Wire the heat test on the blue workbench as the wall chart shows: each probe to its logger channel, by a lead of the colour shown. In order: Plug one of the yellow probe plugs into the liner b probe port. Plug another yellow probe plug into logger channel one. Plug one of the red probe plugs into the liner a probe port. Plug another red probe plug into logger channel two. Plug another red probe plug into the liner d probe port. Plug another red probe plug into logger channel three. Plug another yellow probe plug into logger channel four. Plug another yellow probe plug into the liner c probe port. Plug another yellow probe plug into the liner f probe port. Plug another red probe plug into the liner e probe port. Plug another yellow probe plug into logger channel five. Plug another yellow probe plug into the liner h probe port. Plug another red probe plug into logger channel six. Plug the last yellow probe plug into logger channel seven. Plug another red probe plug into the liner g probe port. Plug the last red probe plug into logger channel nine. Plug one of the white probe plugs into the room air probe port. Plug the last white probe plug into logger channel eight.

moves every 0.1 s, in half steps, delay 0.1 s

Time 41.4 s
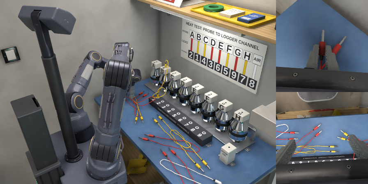C532 R473672525500600500446500584110e473603447 L450747639443579521535500594012e421662605

L531412512490480467500e467460493
L548408519491476463500e479470492
L560404526492474459500e489480493
L567406528493474456500e496486495
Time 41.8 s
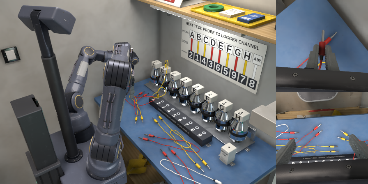C532 R473672525500600500446500584110e473603447 L459728642462592507519500598012e414653603

L567406528495474456500e500488494
L567404528499474454500e505490496
L567406528501474456500
L569412529503472455500
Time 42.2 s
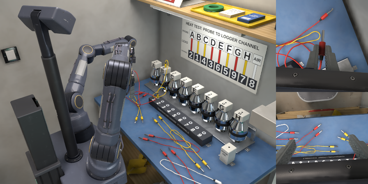C532 R473673525500600500446500584110e473603447 L473708649494600500500500600012e413651602

L569426529506474456500
L571440533507472456500
L569454533509474455500
L571460535511474455500
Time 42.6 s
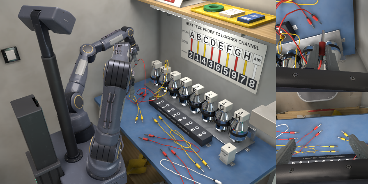C532 R473672525500600500446500584110e473603447 L488693656525597505479500598012e416649601

L570464537514474456500
L572466537516472455500
L569468533517474459500e489508505
L567476534516478464500
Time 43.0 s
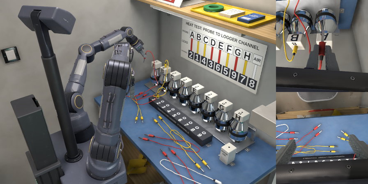C532 R473672525500600500446500584110e473603447 L503686664551583522461500592012e414649601

L567488534516480470500
L565506535514484479500
L557520531510490486500
L545528524506494492500
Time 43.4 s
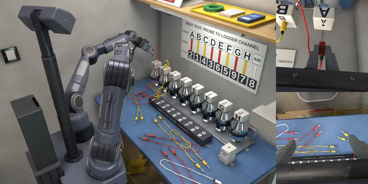C532 R473672525500600500446500584110e473603447 L517685672562569537449500586012e418653602

L530528516505496494500
L512520507
L504512499
L499504496
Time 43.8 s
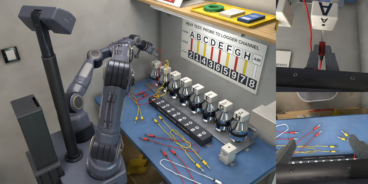C532 R473672525500600500446500584110e473603447 L522690676564566540447500585012e425658602

hold
hold
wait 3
L501502496
L501506496
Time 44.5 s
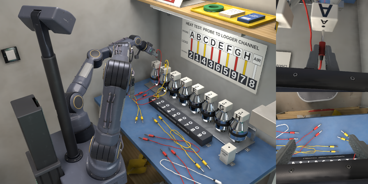C532 R473672525500600500446500584110e473603447 L522691675563566540447500585012e425659602

L501510498
L499510498
L499508496
L499508496
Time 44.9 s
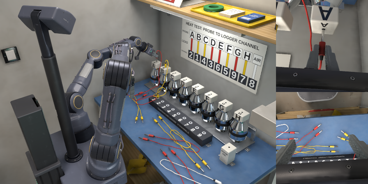C532 R473672525500600500446500584110e473603447 L523693676563566540447500585012e425660603

L499508496
L499510496
L499510496
L499508496
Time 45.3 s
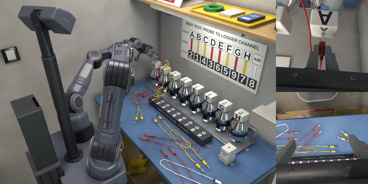C532 R473672525500600500446500584110e473603447 L522696675563566540447500585012e424660603

L501512496
L501514496
L501518496
L499512496
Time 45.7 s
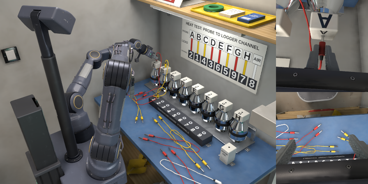C532 R473672525500600500446500584110e473603447 L522698675564566540447500585012e423661604

L499516496
L499520496
L501522496
L501526496
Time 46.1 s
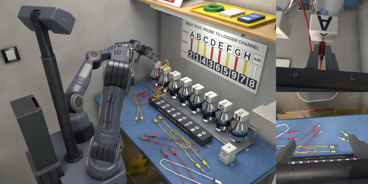C532 R473672525500600500446500584110e473603447 L522698675564565541447500585012e422661604

L501530496
L501530496
L499522496
L499526496
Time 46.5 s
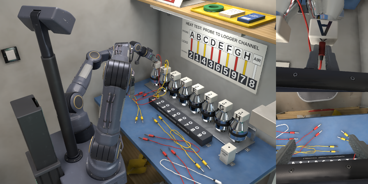C532 R473673525500600500446500584110e473603447 L522701675564565541447499585012e422662604

L499528496
hold
hold
L499514496499500502513e502512506
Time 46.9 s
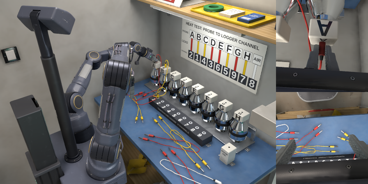C532 R473672524500600500446500584110e473603447 L522701675565564541447500585012e422662604

L499500496500500500500
L494492494
L486482488
L473466479
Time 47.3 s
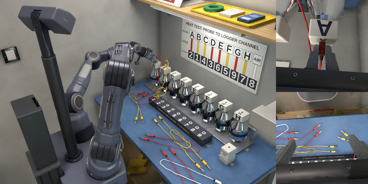C532 R474673525500600500446500584110e473604447 L522701675565564541447500585013e421662605

L463454474
L460452472
L461456474
L471466480
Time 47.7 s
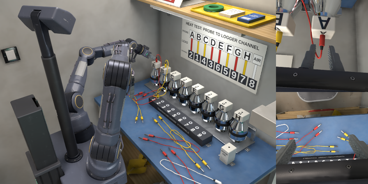C532 R473672525500600500446500584110e473603447 L515693671565564541446500584025e412653604

L483476484
L491488492
hold
hold
